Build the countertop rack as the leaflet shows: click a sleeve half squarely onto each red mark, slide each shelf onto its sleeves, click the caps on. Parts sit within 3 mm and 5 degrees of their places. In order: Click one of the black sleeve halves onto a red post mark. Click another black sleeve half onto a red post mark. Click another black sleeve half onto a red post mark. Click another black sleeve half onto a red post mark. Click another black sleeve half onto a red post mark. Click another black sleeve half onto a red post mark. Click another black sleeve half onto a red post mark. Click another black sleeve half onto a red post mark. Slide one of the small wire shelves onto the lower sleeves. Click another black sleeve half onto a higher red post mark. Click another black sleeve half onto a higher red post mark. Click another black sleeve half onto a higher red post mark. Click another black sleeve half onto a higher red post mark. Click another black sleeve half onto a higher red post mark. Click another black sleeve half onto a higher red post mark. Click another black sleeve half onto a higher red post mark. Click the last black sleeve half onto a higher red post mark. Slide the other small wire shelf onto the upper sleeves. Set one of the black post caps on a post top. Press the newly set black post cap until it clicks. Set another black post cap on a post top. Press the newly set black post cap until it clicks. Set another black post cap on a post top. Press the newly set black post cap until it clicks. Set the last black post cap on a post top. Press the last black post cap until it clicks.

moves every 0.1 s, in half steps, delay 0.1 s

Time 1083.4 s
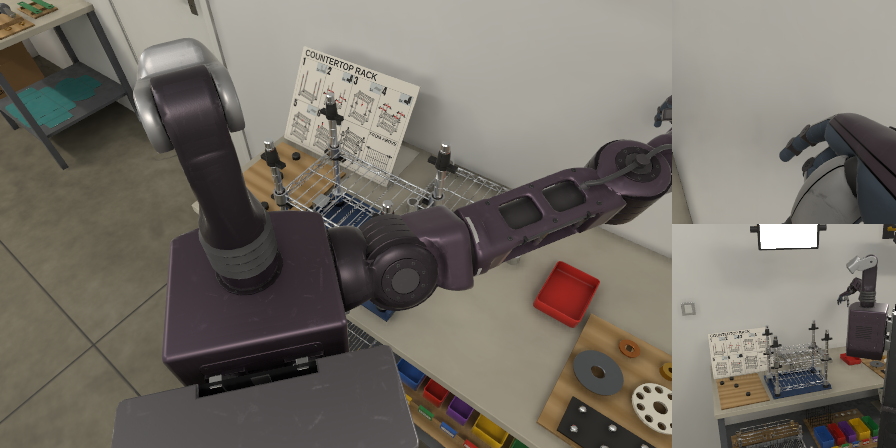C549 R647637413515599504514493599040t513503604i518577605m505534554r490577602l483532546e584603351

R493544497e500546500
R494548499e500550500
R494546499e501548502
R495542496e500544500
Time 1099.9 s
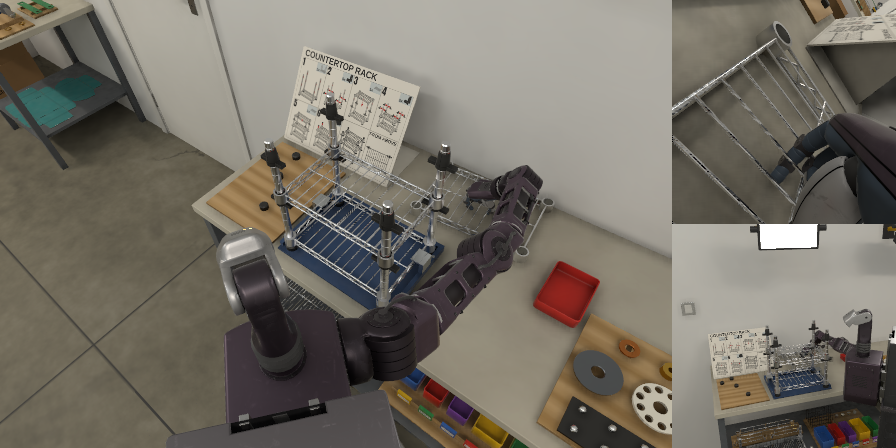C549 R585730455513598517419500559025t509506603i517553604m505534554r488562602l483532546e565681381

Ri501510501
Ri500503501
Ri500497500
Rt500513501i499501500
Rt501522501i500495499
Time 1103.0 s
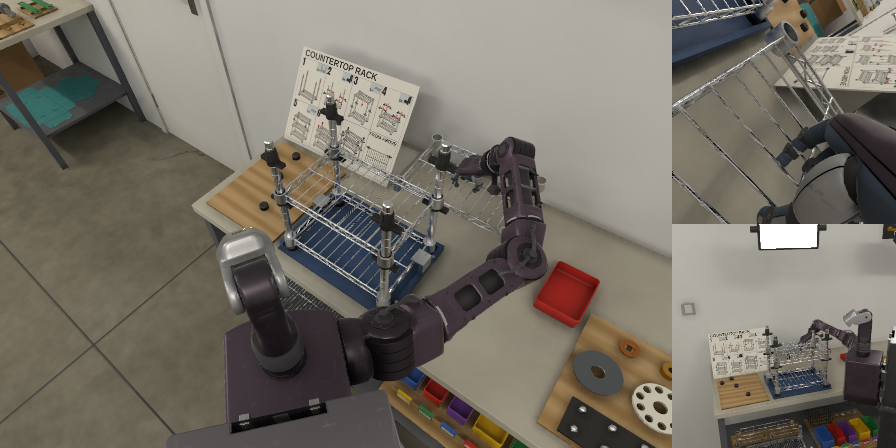C549 R574704452517597516421503561016t511523605i518570605m505534554r489568603l483532546e576673369

R493492497
hold
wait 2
R499492498
R499484498e500486500
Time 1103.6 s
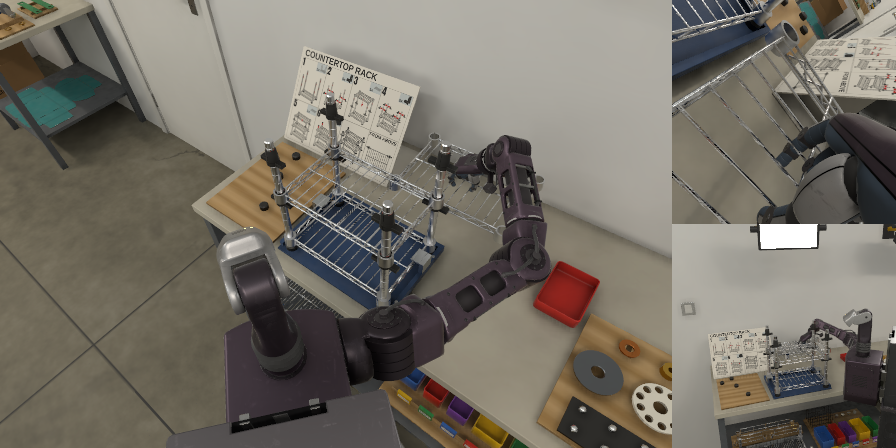C549 R572703451517597515421504562016t511523605i518570605m505534554r489568603l483532546e576673368

R498472497e501476497
R498462497e501464497
R498454497e500458500
R498448497e498456501
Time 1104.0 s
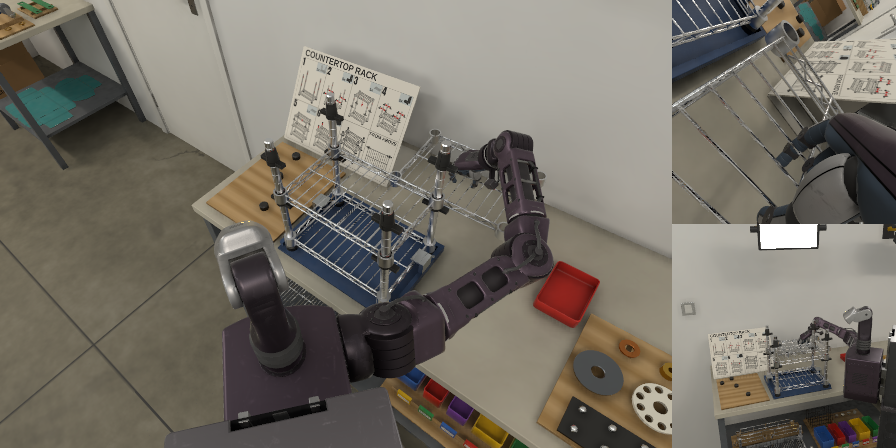C549 R572699451517597516421504562016t511523605i518570605m505534554r489568603l483532546e576669368

R498440497e499452503
R496442498e498454501
R497448499e498452501
R497448499e498452501
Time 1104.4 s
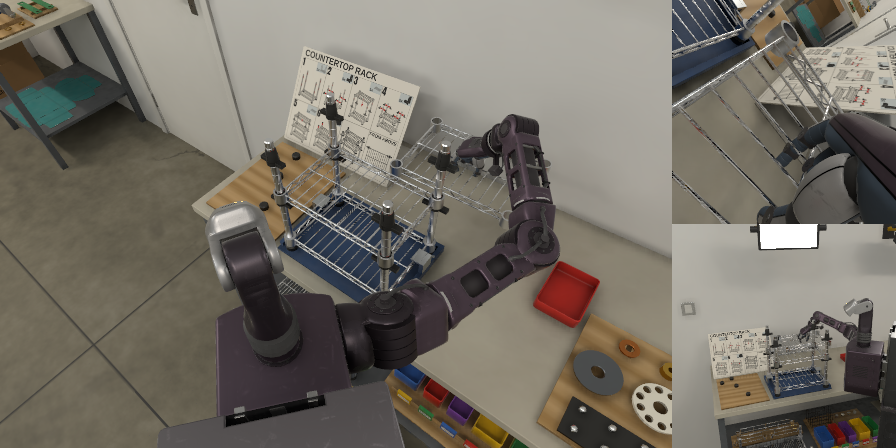C549 R572688451517597515421504561016t511523605i518570605m505534554r489568603l483532546e576659368

R499448498e500452500
R498454497e500458500
R498456497e500460500
R498452497e500458500
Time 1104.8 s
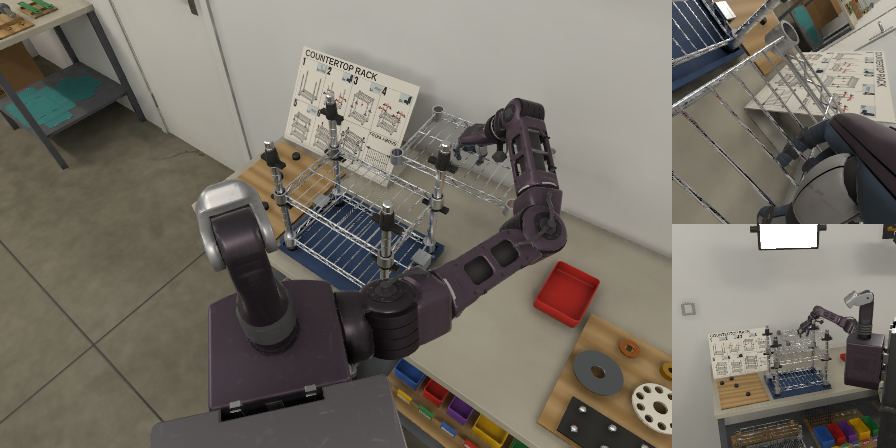C549 R572678451517597515421504561016t511523605i518570605m505534554r489568603l483532546e576648368

R498452497e500458500
R498454497e500460500
R496460498e500462500
R496458498e500462500
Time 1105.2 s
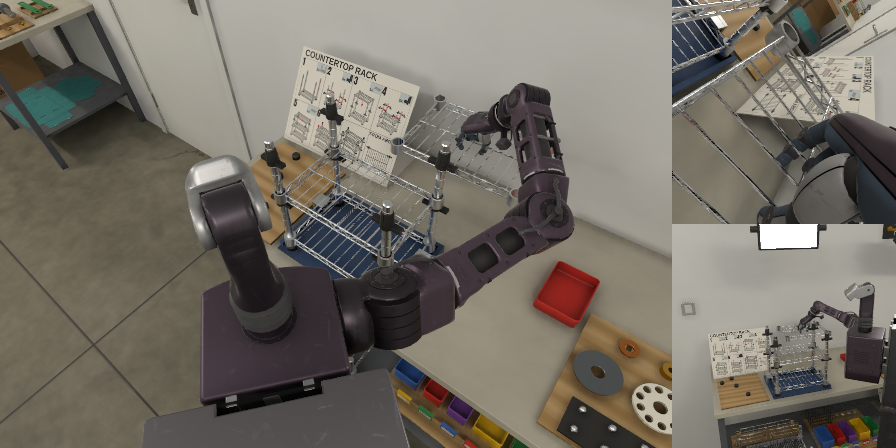C549 R573671451517597515421504561016t511523605i518570605m505534554r489568603l483532546e576642368

R498460497e500464500
R498456497e499464498
R498456497e500460500
R496460498e500462500
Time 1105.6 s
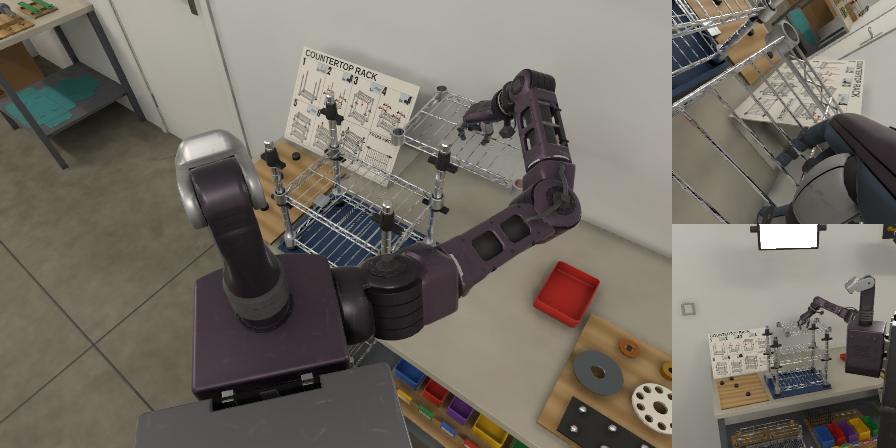C549 R572663451517597515421504562016t511523605i518570605m505534554r489568603l483532546e576635368

R498460497e500464500
R498460497e500464500
R498458497e500462500
R498458497e500462500
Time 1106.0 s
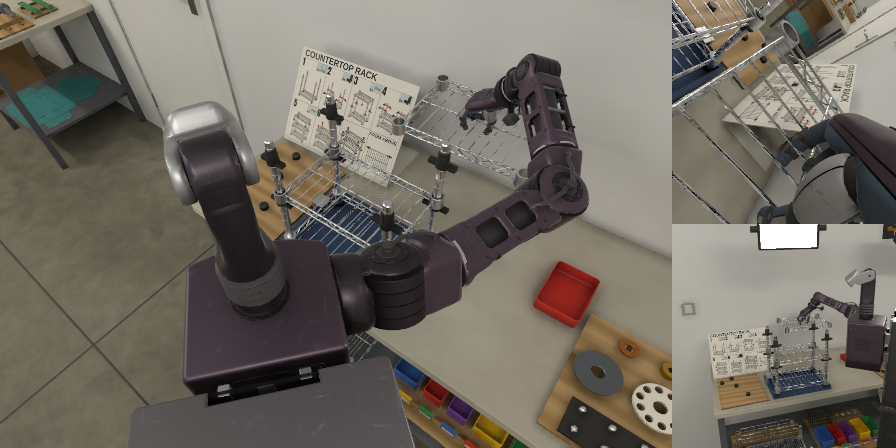C549 R572656451517597515421504561016t511523605i518570605m505534554r489568603l483532546e576627368

R498458497e498466501
R498456497e500460500
R496458498e500460500
R496460498e500464500
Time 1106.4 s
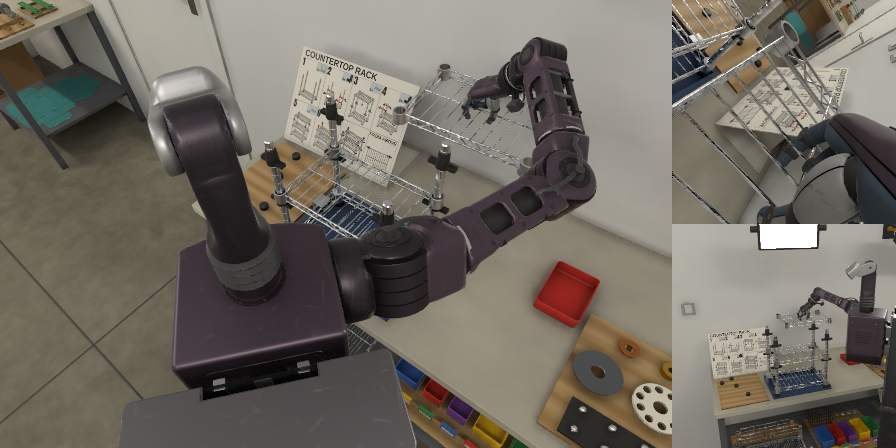C549 R573647451517597515421504561016t511523605i518570605m505534554r489568603l483532546e576617368

R498464497e497466499
R498458497e499462498
R498456497e500456500
R496460498e500456500
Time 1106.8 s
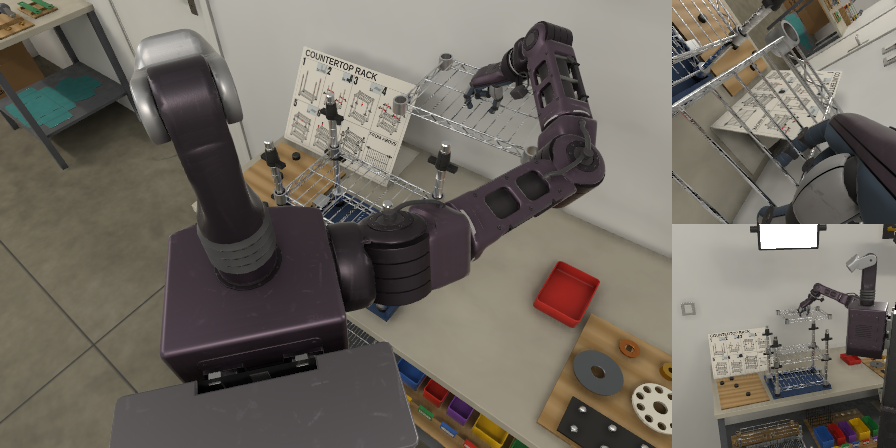C549 R573641451517597515421504562016t511523605i518570605m505534554r489568603l483532546e576612368

R496470498e501466497
R498480497
hold
hold
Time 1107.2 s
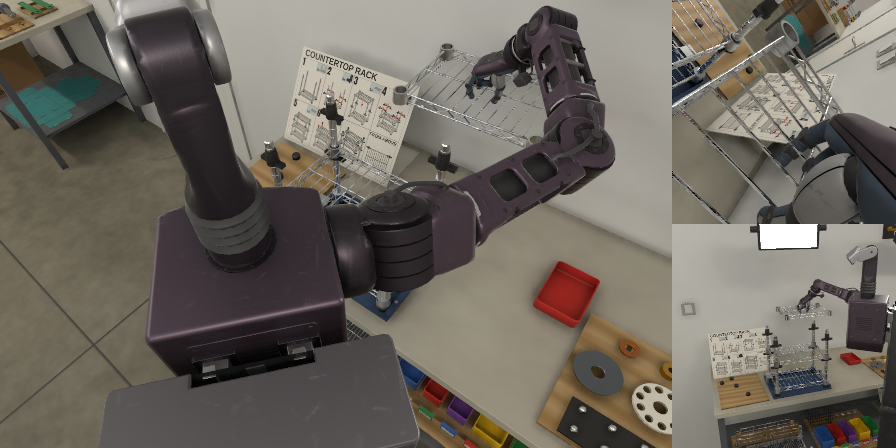C549 R572636451517597515421504561016t511523605i518570605m505534554r489568603l483532546e576605368

hold
hold
R474482489
R446470480
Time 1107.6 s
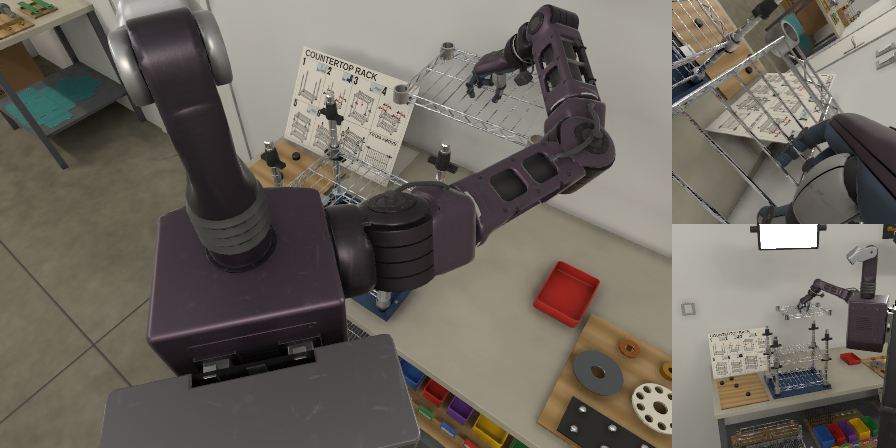C549 R572636451517597515421504562016t511523605i518570605m505534554r489568603l483532546e576606368

R421460470
R406460465
R398466464
R395476463
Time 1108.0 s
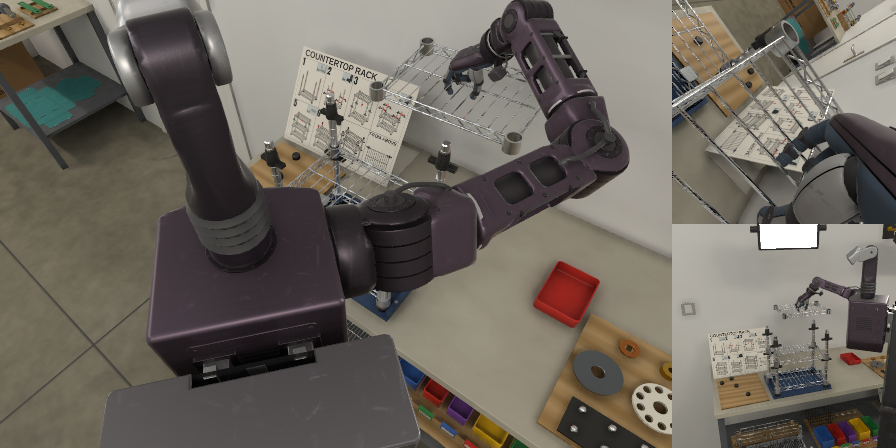C549 R557629446517597516421504562016t511523605i518570605m505534554r489568603l483532546e579604364

R395486463501502502500
R395490459
R394494454502500503500
R397494452
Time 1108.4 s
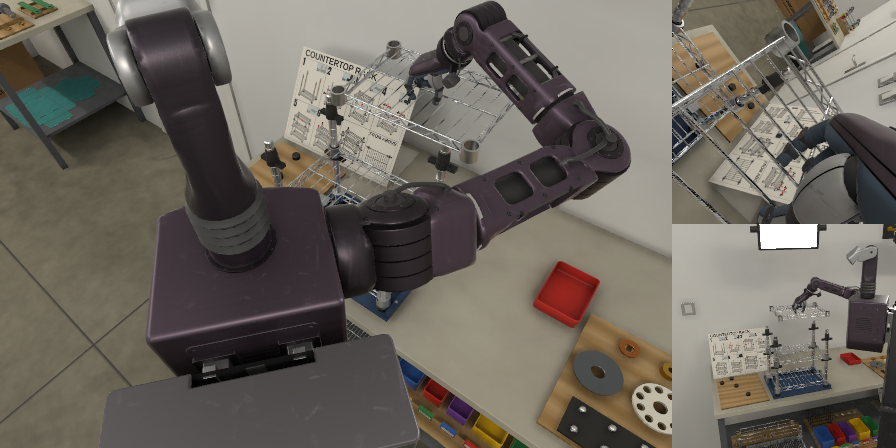C549 R534627437517597516422503562016t511523605i518570605m505534554r489568603l483532546e579604364

R398498449502500503500
R399500451502500503500
R400510453e482502528
R407516455499498503500e482498528
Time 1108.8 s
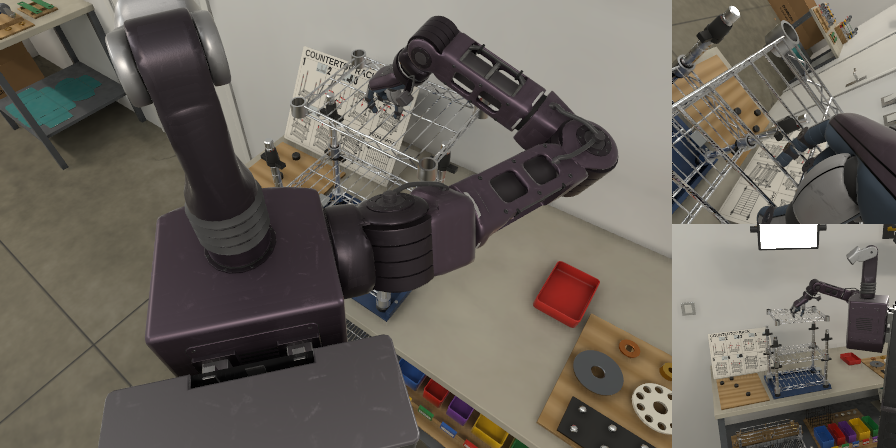C549 R516627429516597518422501562016t511523605i518570605m505534554r489568603l483532546e577606367

R423520462498498504500e483500525
R442518469495498503500e485498521
R466512481e493498512
hold
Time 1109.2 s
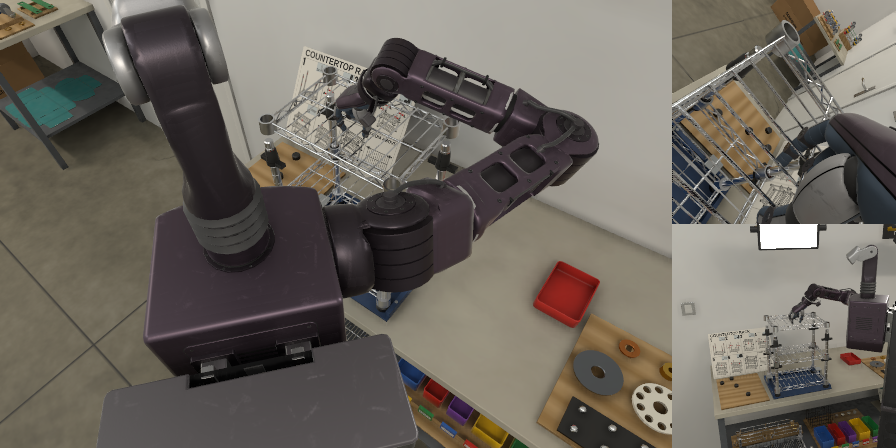C549 R502632422514598516421501562016t511523605i518570605m505534554r489568603l483532546e573606373

hold
hold
hold
R498502497497500499500
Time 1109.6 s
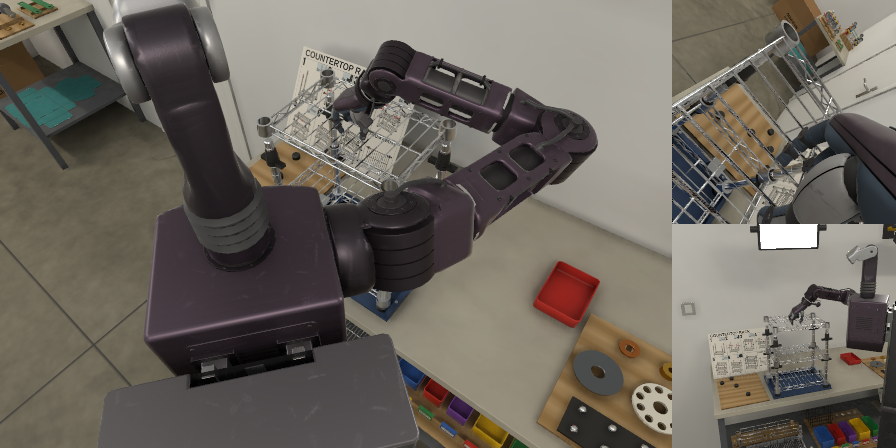C549 R502632422513598515421501561016t511523605i518570605m505534554r489568603l483532546e573606373

R497506495493502500500e500496500
R497508495
R498508497e502494496
R498514497e504498495
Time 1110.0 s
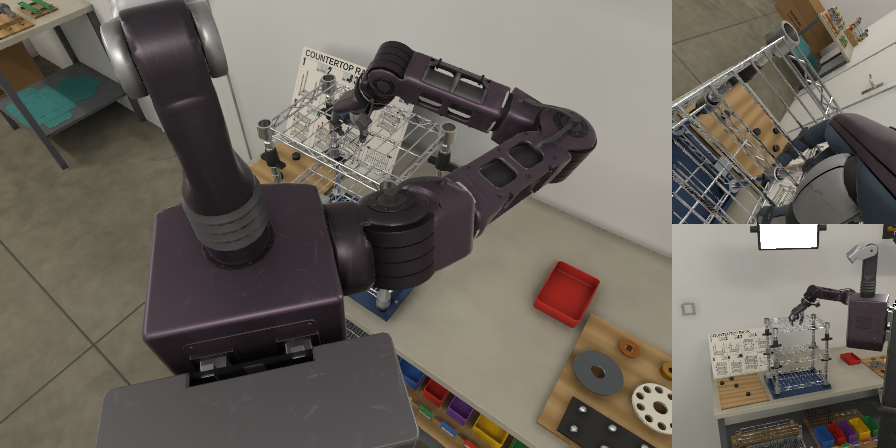C549 R502634421514598512422503562016t511523605i518570605m505534554r489568603l483532546e572605374

R499518498e504500495
R498524497e504504495
R497528499
R498536497
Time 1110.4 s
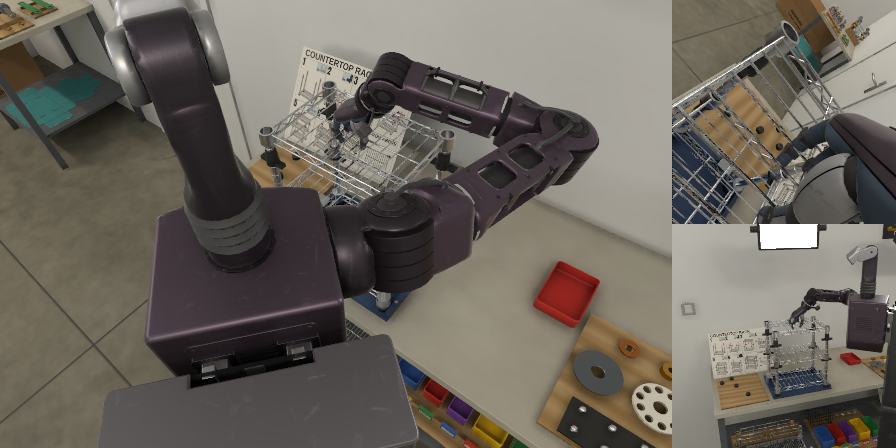C549 R502639421514598512422503562016t511523605i518570605m505534554r489568603l483532546e573606373

R498540497
R498536497
R498530497
R498522497
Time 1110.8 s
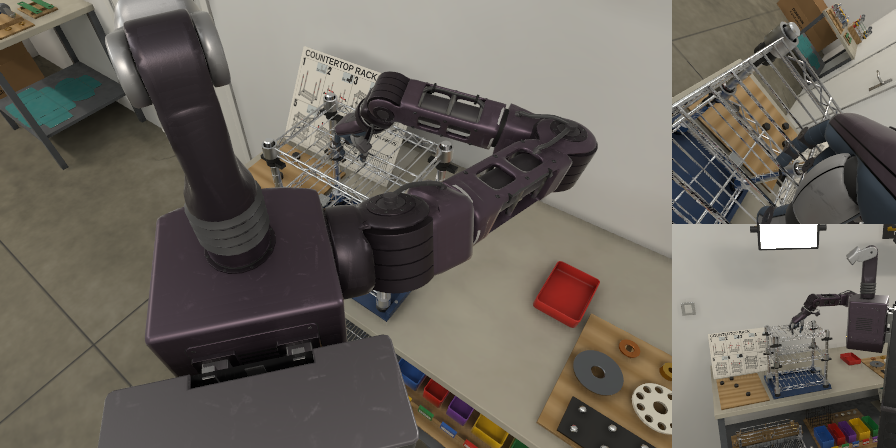C549 R502647421514598512422503562016t512523605i518570605m505534554r489568603l483532546e573608372

R499516498
hold
R497502499
R497502499
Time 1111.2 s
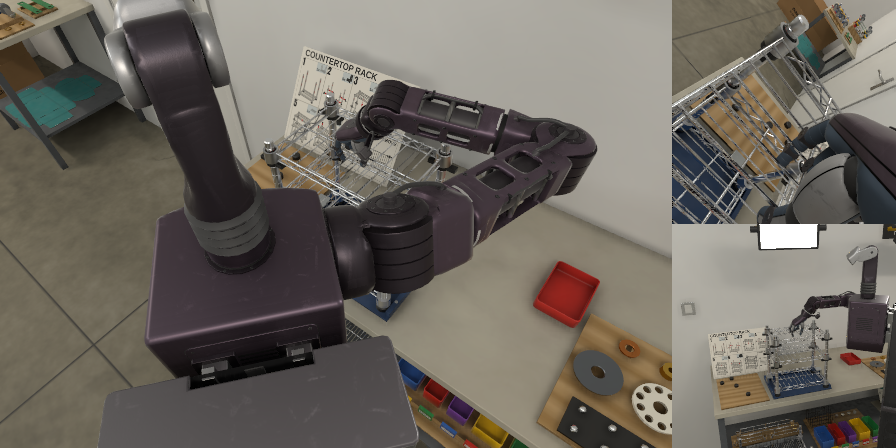C549 R502650421514598512422503562016t511523605i518570605m505534554r489568603l483532546e573609372

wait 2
Rt501493499i500508500r500513500
Rt503479498i500511500r500516499
Rt504479498i499513499r501516499
R497502499t502485498i500511498r500508499
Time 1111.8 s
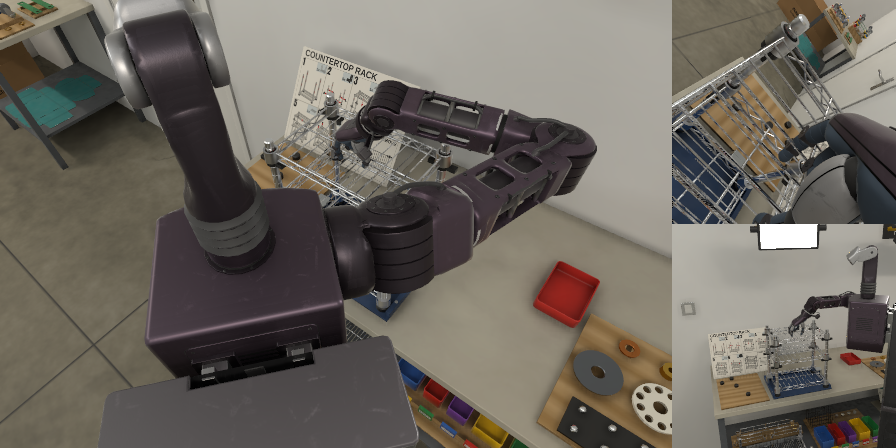C549 R502650421514598512422503562031t513512605i518579606m505534554r489580602l483532546e573609372

Rt498492499i500504499r499500500
R500498496i501498501r499499500
Rt498493500i500496501r499498500
hold
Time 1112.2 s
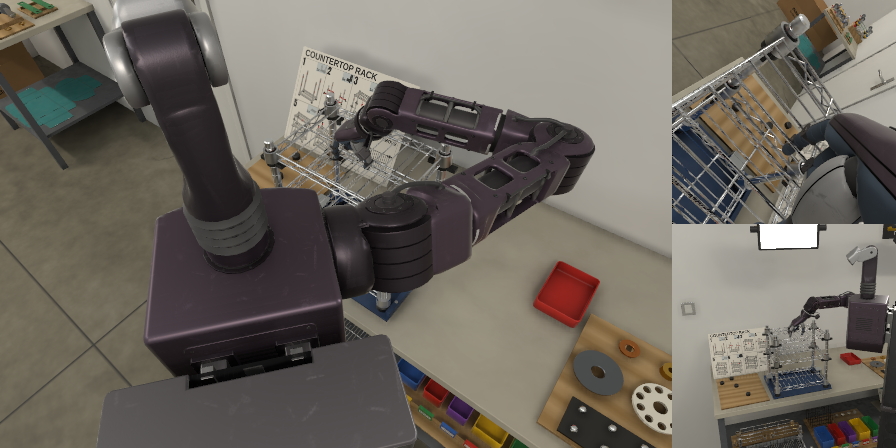C549 R501650421514598512422503562037t513510604i518584605m505534554r488580603l483532546e573610372

Rt500494500
R502500496t501494499i500499500
Rt503493499r501501500
Rt503493499
Rt504492500
R501496494t504492500
R501488494r500501500
R501476494500500500500
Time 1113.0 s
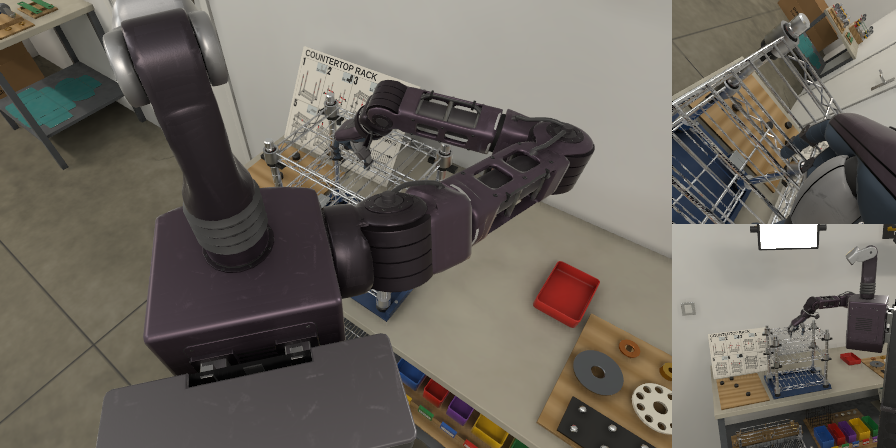C549 R501650422514598512422503562036t515508604i518581605m505534554r489579603l483532546e573610372

R501466494t500493499
R501458494t496495499
R498452497t493497499
R497458499t493498499
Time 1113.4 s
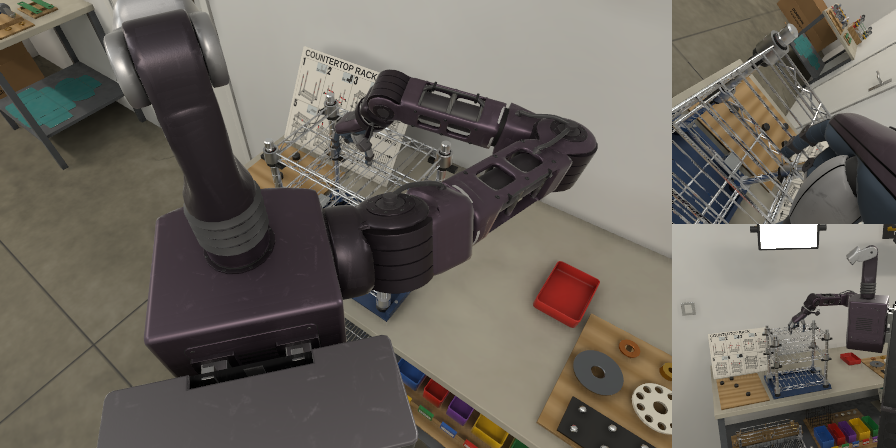C549 R502644421514598512422503562041t517504604i518581605m505534554r489580603l483532546e573608372

R497476499t496499500
Ri500501500
Rr501500499
hold
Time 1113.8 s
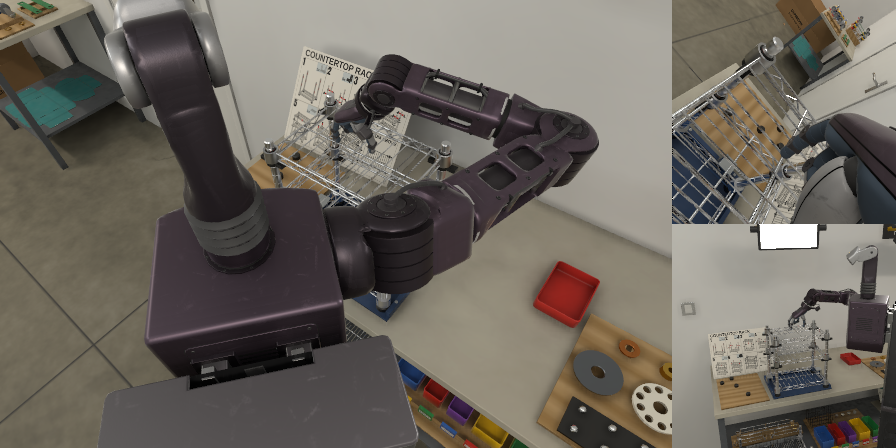C549 R502639421514598512422503562044t510502603i518582605m505534554r489580602l483532546e573606373

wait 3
R496500500
hold
R497500499
hold
hold
R497482502500502500500t503507501i495486500m501503509r501464486l500501504
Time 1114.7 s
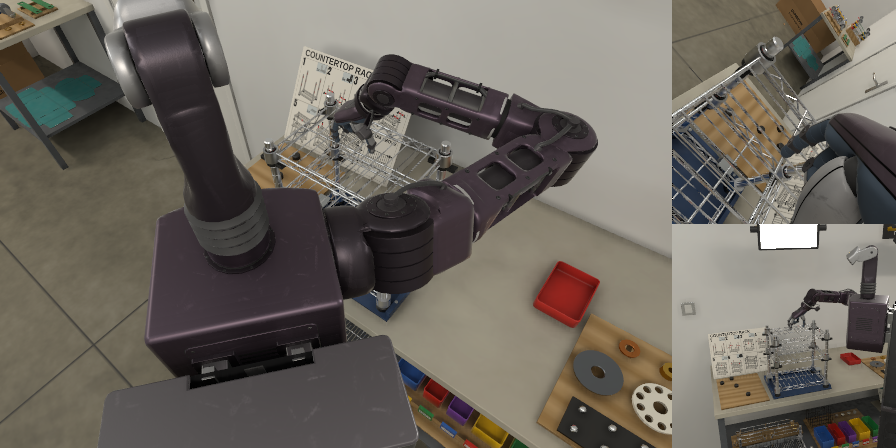C549 R502639421514598512422503562043t510502603i518582605m505534554r490580602l483532546e573606373

R498468508502506499500r502453458
R500470522502512499500t502506501i496487500m500502507r502464455
R501482531502516499500t501504500i499495500e490490514
R501492523502512499500i499497500e492490510
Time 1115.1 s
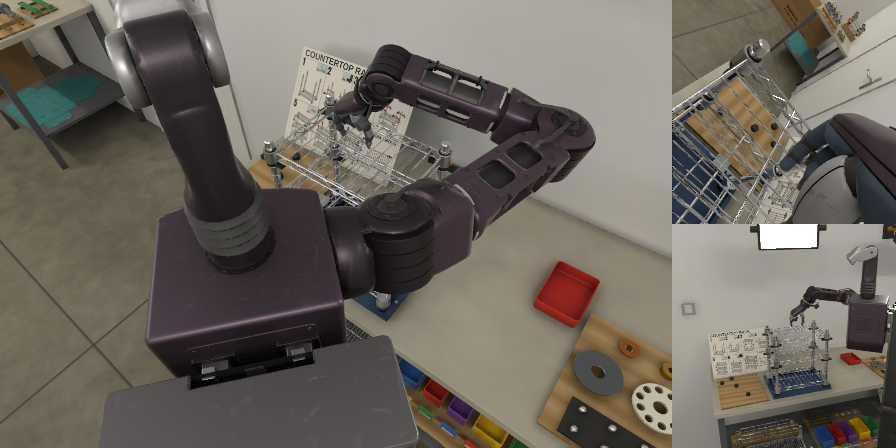C549 R502635423515598512424503565032t512508604i513569605m505536562r491534566l483533550e572605375

Rt500502500
R500500500i500498500
Rt500506500i501492499m500500499r500500499
Rt500503500i500499500m500501500
